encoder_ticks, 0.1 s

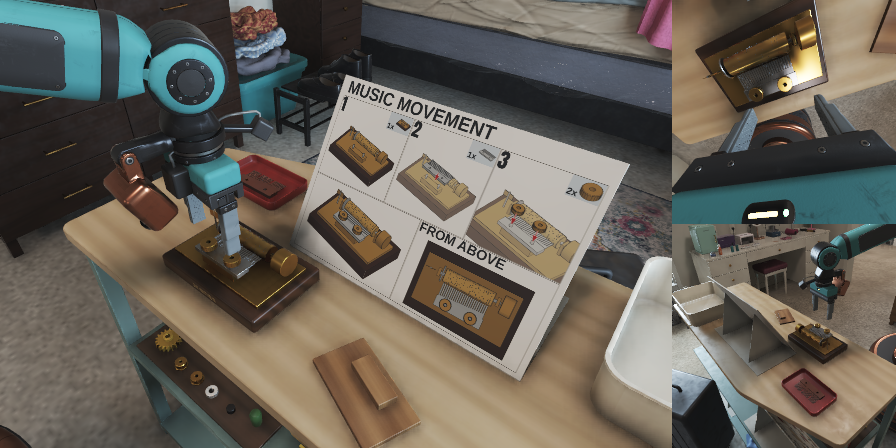R joints 15 2 104 0 74 163, 647 -158 896, 0 0 -100, 3 -100 0, 81. Camera 443 -643 1304, 52 59 -62, 75 -66 1
2220,2069,3235,2049,2885,3904,81

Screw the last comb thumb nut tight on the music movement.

2220,2009,3247,2049,2935,3904,100
